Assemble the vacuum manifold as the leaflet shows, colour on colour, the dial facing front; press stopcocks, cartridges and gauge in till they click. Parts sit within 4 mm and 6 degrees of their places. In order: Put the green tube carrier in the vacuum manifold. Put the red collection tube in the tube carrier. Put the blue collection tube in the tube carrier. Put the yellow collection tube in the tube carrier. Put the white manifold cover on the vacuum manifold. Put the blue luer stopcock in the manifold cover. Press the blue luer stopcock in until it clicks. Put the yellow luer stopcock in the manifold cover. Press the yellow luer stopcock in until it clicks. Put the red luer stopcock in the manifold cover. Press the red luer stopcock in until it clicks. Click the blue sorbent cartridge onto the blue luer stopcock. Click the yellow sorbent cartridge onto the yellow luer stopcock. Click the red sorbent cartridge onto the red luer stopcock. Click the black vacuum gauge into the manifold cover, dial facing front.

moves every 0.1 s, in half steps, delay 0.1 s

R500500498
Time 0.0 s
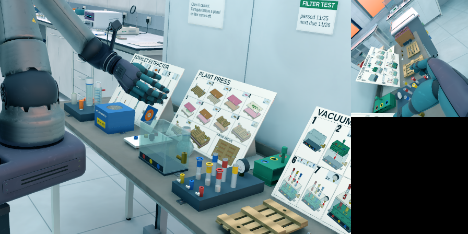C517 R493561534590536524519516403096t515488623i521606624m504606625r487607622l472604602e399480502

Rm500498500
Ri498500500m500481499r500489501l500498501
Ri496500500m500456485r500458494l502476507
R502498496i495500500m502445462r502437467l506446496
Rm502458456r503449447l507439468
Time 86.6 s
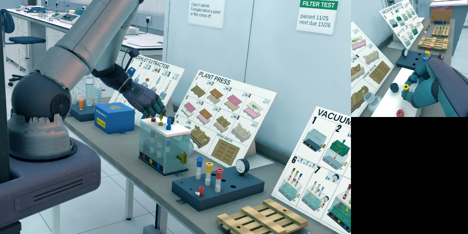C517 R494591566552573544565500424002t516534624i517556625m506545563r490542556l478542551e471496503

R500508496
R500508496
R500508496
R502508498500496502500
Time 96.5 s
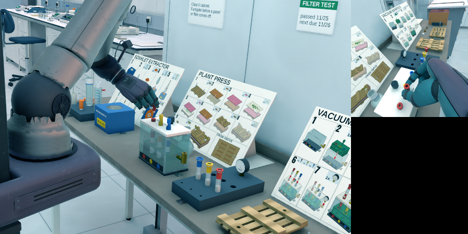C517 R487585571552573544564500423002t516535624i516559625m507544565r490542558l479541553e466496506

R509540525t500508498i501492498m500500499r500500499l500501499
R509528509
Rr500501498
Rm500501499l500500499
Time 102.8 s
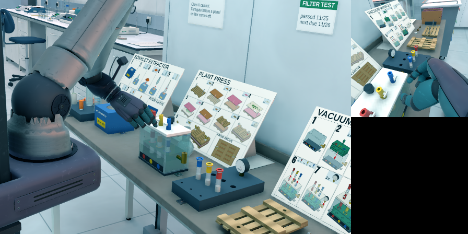C517 R489598548555573541561498421014t515527624i515567626m506543574r490540566l479540559e470494501

R583556396502506500500
R592556405502506500500e552516478
R599556412504504498500e558522477
R601556428
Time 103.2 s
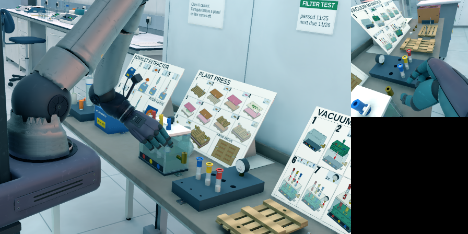C517 R501606533556572541559499419014t515527624i515567626m506543574r490540566l479540559e475495498

R595558447502502500500
R580558475502502500500
R564554497
R546546511
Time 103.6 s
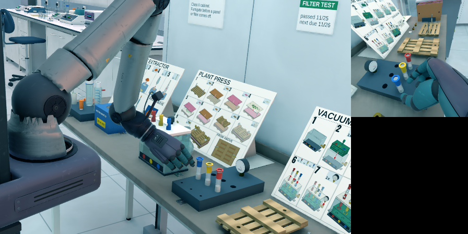C517 R519617524557571541558500418014t515527624i515567626m506543574r490540566l479540559e486502497

R534536514
R519522510
hold
R502504500
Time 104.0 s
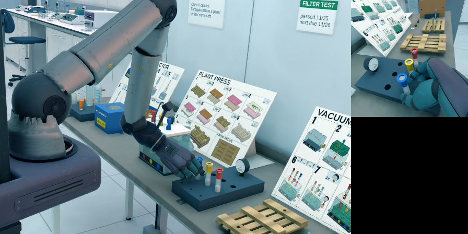C517 R524623526558571541558500418014t515527624i515567626m506543574r490540566l479540559e488507499

hold
hold
hold
R500498498t500505500i501493500
hold
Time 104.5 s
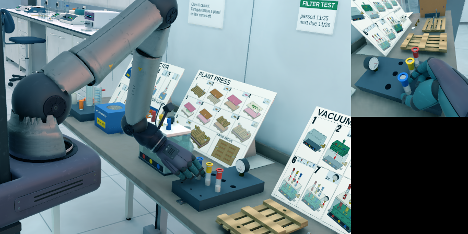C517 R524623527558571541558500418013t515527624i515567626m506543574r490540566l479540559e489507499

Rt500505500i501492500
R500498498t500505500i501493500
Rt500505500i501493500
Rt500503499i500495498
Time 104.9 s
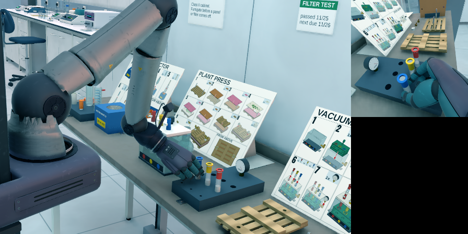C517 R524623527558571541558500418005t515531625i516559626m506543574r490540566l479540559e489507499

Rt501509497i502489496m500500498r500500498l500500499
Rt502516494i503483492m500500497r500500497l500500497
R500490498t502518494i503483493m500500497
R500476498t502519494i503482493m500500497r500500497
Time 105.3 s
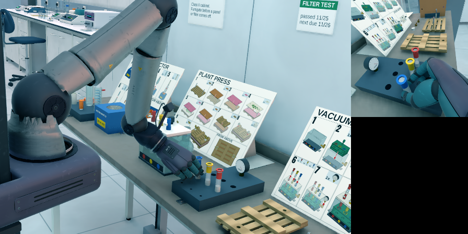C517 R524623527558571541558500418003t515532624i516557626m506543572r490540563l479540557e489507499

R494450499m500500497r500500497l501501498
R486424498m500500497l501501498
R471404507500498500500m500500497r500500497l500501498
R452394522500496500500
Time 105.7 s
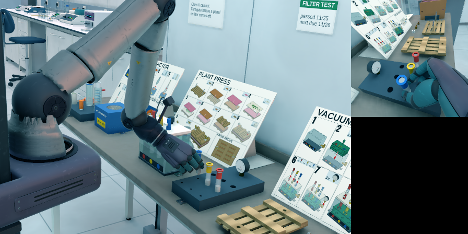C517 R523615527558571541558500418002t515533624i518557626m506543568r491540560l479540555e484498494

R436394540500492500500t503518494m500500497r500501497l500500498
R424400555500492500500
R416406562500490500500m500500497l500501498
R415410566500490500500t504518494m500501498r499501499l500501498e448460482
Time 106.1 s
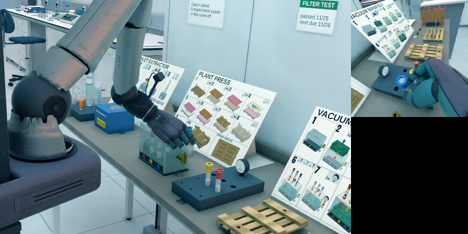C517 R513598533556571543561500421002t515533624i518557626m506543565r491541557l479541553e473487489

R415412568500490500500
R422414571500490500500
R446432575500490500500m500501499r500501499
R485462576
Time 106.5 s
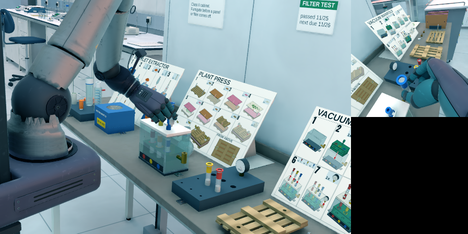C517 R499584545553571546565500424003t515533624i518557626m506544563r490542557l478542551e466482486

R516494567
R526516547
R519522526
hold
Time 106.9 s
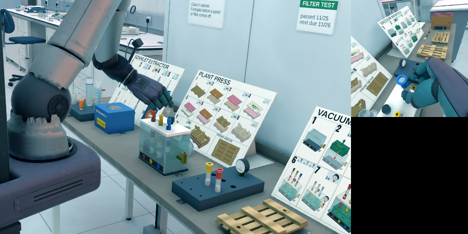C517 R499582555552571547567500426003t515533624i518557626m506545562r490543556l478542551e468485490

hold
hold
Rt505518494
hold
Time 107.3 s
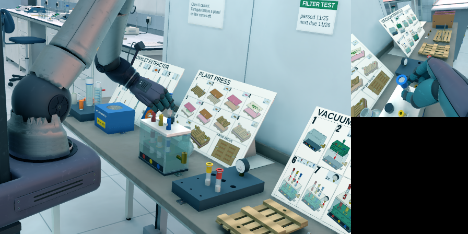C517 R500584557552571547567500426003t516533624i518557626m506545562r490543556l478542551e469487492

hold
R502500496504500504500
R503502494509500509500
R503504492512500513500
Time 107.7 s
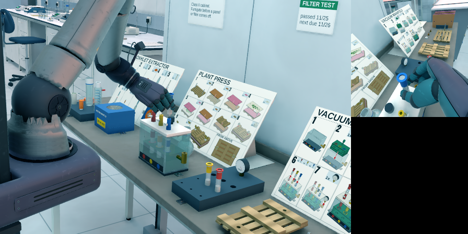C517 R500584557552571548567500426003t518533625i518557626m506545562r490543556l478542551e469487492

R503504490512500513500
hold
R502500496505500506500
hold
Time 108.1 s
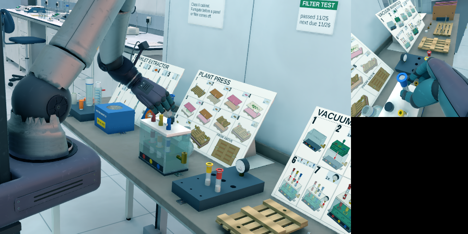C517 R501585556547571552567509426003t518533625i518557626m506545562r490543556l478542551e470485488

hold
hold
R501498492
R501498490t501518494
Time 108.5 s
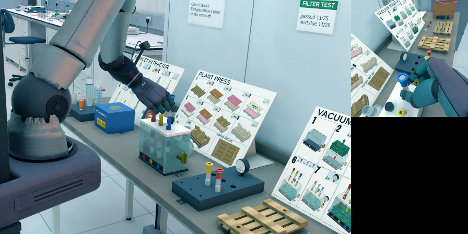C517 R501585556547571552567510426003t518533625i518557626m506545562r490543556l478542551e470485488

R501500490
R501502494
R502504496
R502506496
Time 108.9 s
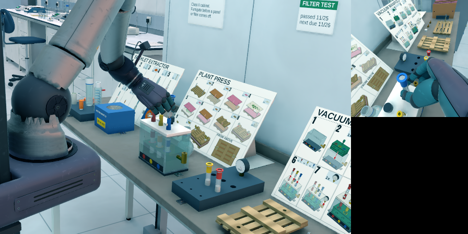C517 R501585555547571552567510426003t518533625i518557626m506545562r490543556l478542551e470485488

R500506496
R500508498
R498506498496500496500
R496506500491500493500
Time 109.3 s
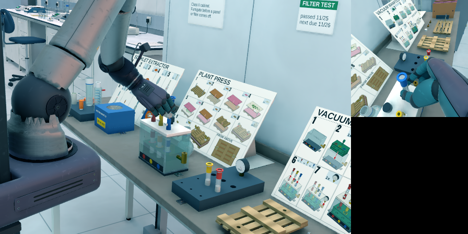C517 R501586555547571552567510426003t518533625i518557626m506545562r490543556l478542551e470485489

R494504503487500489500
R494504505485500490500
hold
hold
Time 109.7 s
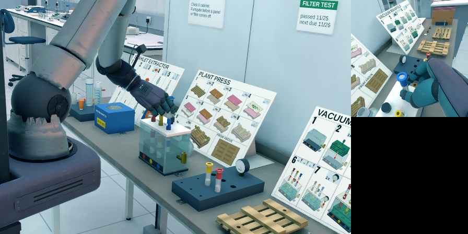C517 R500586556551572547567501426003t519533624i518557626m506545562r490543556l478542551e469487493

hold
hold
R500504498498500498500t499519493i501481492
R500506500497500494500
R500510500
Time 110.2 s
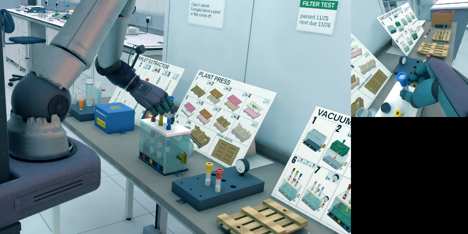C517 R500586555552572546567499426003t519533624i518557626m506545562r490543556l478542551e469488494

R500512500
R500516498
R500516498
R498518498
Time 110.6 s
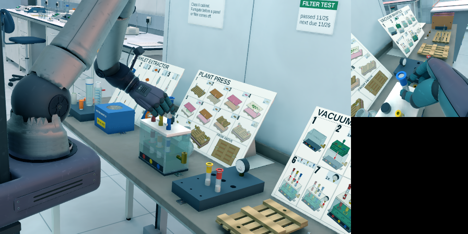C517 R501587556554571545567497426003t520533624i518557626m506545562r490543556l478542551e469489495

R500518500
hold
Rt497518494
hold
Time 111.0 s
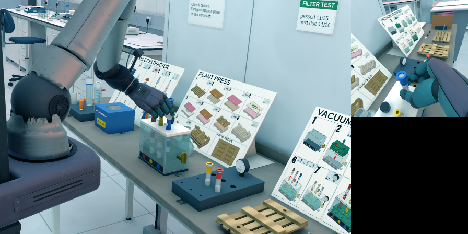C517 R500588556554571545567497426003t520533624i518557626m506545562r490543556l478542551e469490496

hold
R500508498t498509497i500490496
R500502498t500501500i500500501
Rt500498500i500502500
Rt500496500i501503500
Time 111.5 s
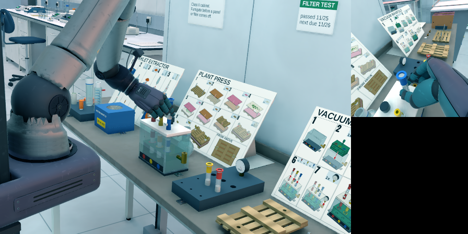C517 R500589556553571545567497426005t520532624i518559627m506545562r490543556l478542551e469490496

Rt498492500i499509499m500499503r500499502l500499501
Rt496492500i498510499m500499506r500497503l501497503
Rt496497500i497506499r500498506l500498505
Rt497501500i498501499m500500506r500499504
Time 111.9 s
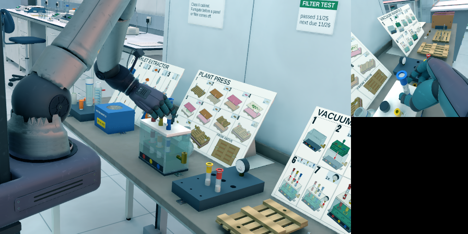C517 R500589556553572545567497426016t517525624i516568626m506544566r490540558l479540553e469490496

R495492494i499499500m500499506r500500503l500500502
R485480488r500500502l501500502
R477470470i500499500r500500502
R474466447m500501502r500500502
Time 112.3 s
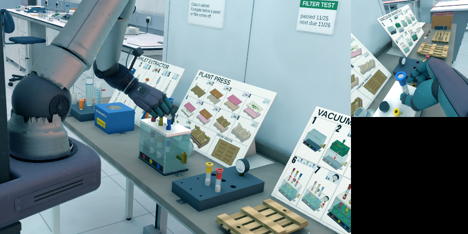C517 R499586554553572545567497426014t516527624i515568626m506543573r490540563l479539557e468488494

R490486427500504500500r500500502l500500502
R520522413502506502500r500500502
R548556408502508502500r500500502l500500502e530506484
R566574406502508502500
